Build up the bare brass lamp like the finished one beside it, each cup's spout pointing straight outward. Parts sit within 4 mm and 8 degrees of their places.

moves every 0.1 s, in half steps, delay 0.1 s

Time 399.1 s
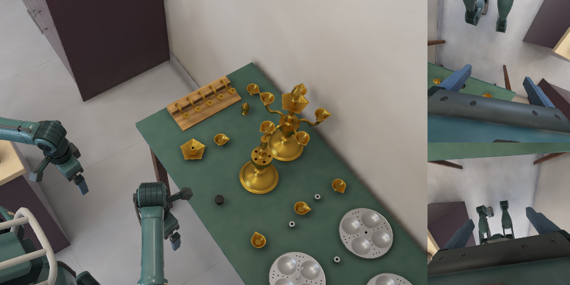C559 R463819378501600501569500428110e465778304 L399817417500600500431500572110e330782435

hold
R500496500 L500496500
R500484500e500484500 L500484500e500484500
R500466500e500466500 L500466500e500466500
R500454500e500456500 L500454500e500456500
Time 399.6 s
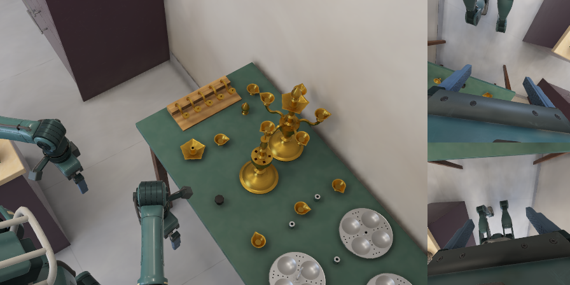C559 R463816378501600500569500428110e464777304 L399815417500600500431500572110e330781435

R500446500e498456502 L500446500e502454498
R500452500e498458502 L500452500e502456498
R500460500e500458500 L500460500e500460500
R500462500e500460500 L500462500e500460500
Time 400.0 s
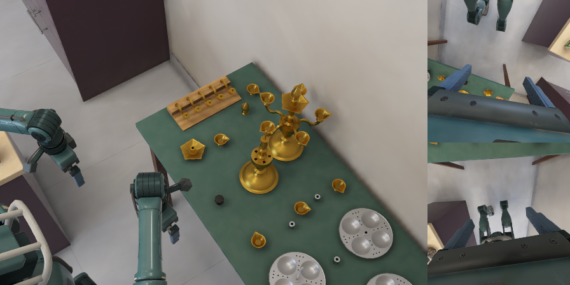C559 R463806378501600500569500428110e464767304 L399804417500600500431500572110e330771434

R500460500e500460500 L500460500e500460500
R500460500e500460500 L500460500e500460500
R500462500e500460500 L500462500e500460502
R500470500e502460498 L500470500e498462502
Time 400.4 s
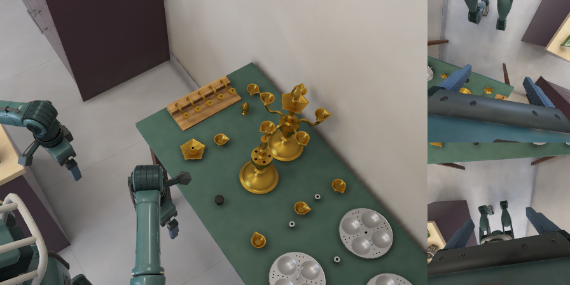C559 R463796378501600501569500428110e464756304 L399795417500600500431500572110e330760434

R500486500e504474498 L500484500e498474502
hold
hold
R500498500
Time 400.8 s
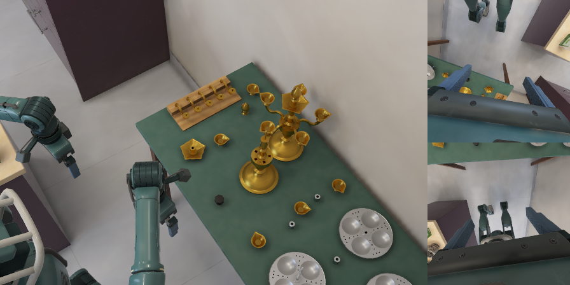C559 R463795378501600501569500428110e465753304 L399793417500600500431500572110e330757435

hold
hold
L500500500 B505502498
B514505494
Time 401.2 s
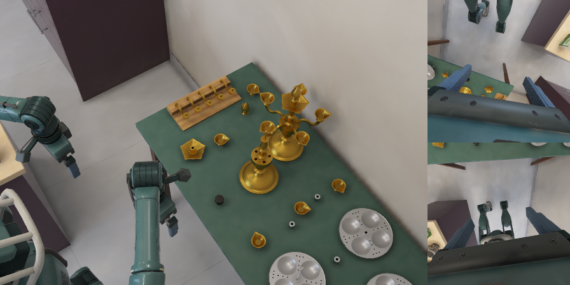C559 R463794378501600501569500427110e465753304 L400793417500600500431500573110e330757435

B526510489
B537514484
B547517480
B554519477
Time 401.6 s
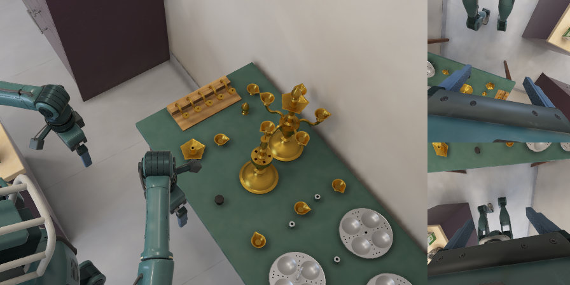C559 R472794388501600501565500424110e470753314 L410793430500600500434500576110e342757451

B559521476
B561521475
B560521475
B557520475
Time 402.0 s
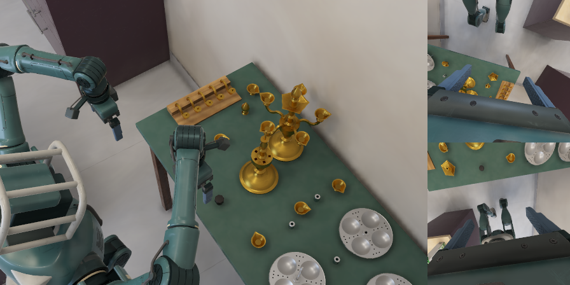C559 R487794402501600500560500420110e479753326 L428793448500600500440500580110e358757470

B552519477
B544516481
B535513486
B524509490
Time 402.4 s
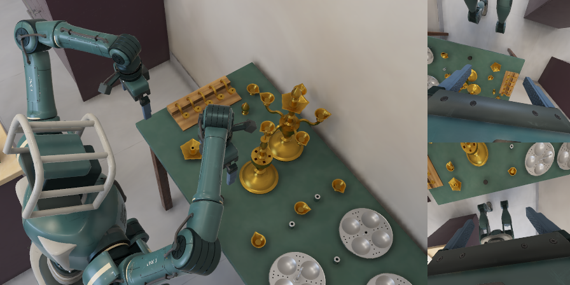C559 R502795415500600500555500417110e489753340 L446793465500600500445500583110e379757492

B512504495
hold
hold
hold
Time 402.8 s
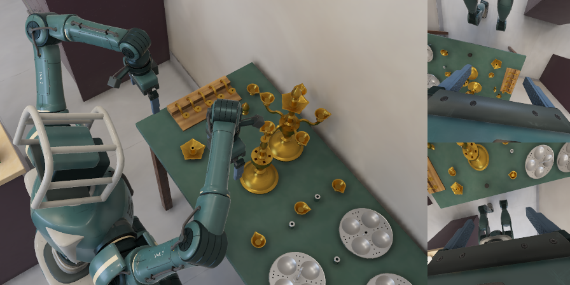C559 R505794417501600500554500416110e492753344 L449793467500600500446500584110e385757498

hold
hold
hold
R500502500500502502500
R508510505497510506500
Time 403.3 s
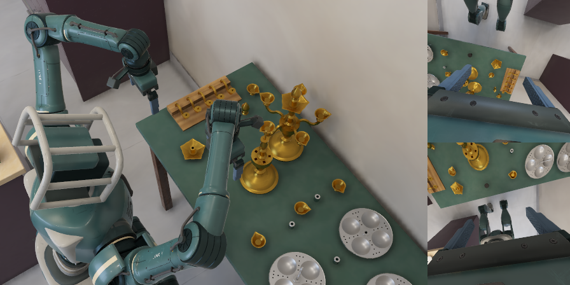C559 R505794417501600500554500416110e492753344 L449793467500600500446500584110e385757498

R519522508491522515460
R531540515486536527460
R538554523485548537460
R549566530486558547462e549550558
